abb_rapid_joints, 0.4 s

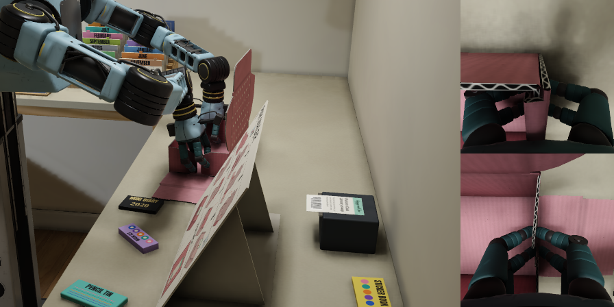R joints 69 23 -97 107 -129 84 12, 417 -35 27, 27 -6 -96, -22 -98 0, 0, tips 17 -10 130, 19 3 123, -19 7 127, -19 -7 127. L joints 53 46 -75 99 63 -81 -52, 447 194 -6, 0 0 -100, 24 97 0, 5, tips 19 10 105, 19 -11 107, -19 -13 108, -19 10 106. Torso joints 706. Base. Camera 451 -1452 655, 3 92 -39, 100 -2 3
T_ROB_R: MoveAbsJ [69.1,23.5,-97.5,107.3,-129.4,84.0,11.8], vmax, fine, tool0;
T_ROB_R: g_MoveTo 0.0;
T_ROB_R: Set_thumb [17.3,-10.1,129.8];
T_ROB_R: Set_index [18.6,3.3,123.0];
T_ROB_R: Set_middle [-18.6,6.9,126.6];
T_ROB_R: Set_ring [-18.6,-6.9,126.6];
T_ROB_L: MoveAbsJ [52.7,46.1,-75.2,99.5,62.8,-81.4,-51.6], vmax, fine, tool0;
T_ROB_L: g_MoveTo 5.5;
T_ROB_L: Set_thumb [18.6,10.2,105.3];
T_ROB_L: Set_index [18.6,-11.4,106.9];
T_ROB_L: Set_middle [-18.6,-12.6,107.6];
T_ROB_L: Set_ring [-18.6,10.1,105.6];
Set_torso [705.5];
Set_base [0.0,0.0,0.0];

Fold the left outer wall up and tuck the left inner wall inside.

T_ROB_R: MoveAbsJ [69.0,23.2,-97.5,106.6,-129.2,83.9,11.4], vmax, fine, tool0;
T_ROB_R: g_MoveTo 0.5;
T_ROB_R: Set_thumb [17.1,3.4,123.4];
T_ROB_R: Set_index [18.6,-8.5,116.5];
T_ROB_R: Set_middle [-18.6,-5.5,120.1];
T_ROB_R: Set_ring [-18.6,5.6,120.1];
T_ROB_L: MoveAbsJ [52.0,45.2,-75.8,97.8,62.2,-80.4,-52.2], vmax, fine, tool0;
T_ROB_L: g_MoveTo 9.1;
T_ROB_L: Set_thumb [18.6,12.6,107.4];
T_ROB_L: Set_index [18.6,-12.4,107.9];
T_ROB_L: Set_middle [-18.6,-13.5,107.4];
T_ROB_L: Set_ring [-18.6,12.0,107.2];
Set_torso [704.6];
